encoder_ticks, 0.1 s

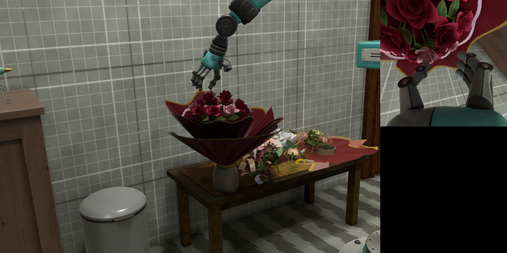R joints -58 73 58 9 26 -48, 437 591 408, 32 26 -91, -21 96 19, 49, tips 0 -32 122, 19 30 123, 0 31 124, -19 31 123. Camera -714 1235 604, 86 -43 -25, -46 -89 -6
1386,2879,2706,2148,2342,1505,49,0,-32,122,19,30,123,0,31,124,-19,31,123

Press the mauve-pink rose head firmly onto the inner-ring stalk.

1386,2883,2703,2148,2341,1505,49,0,-32,122,19,31,123,0,31,124,-19,30,123
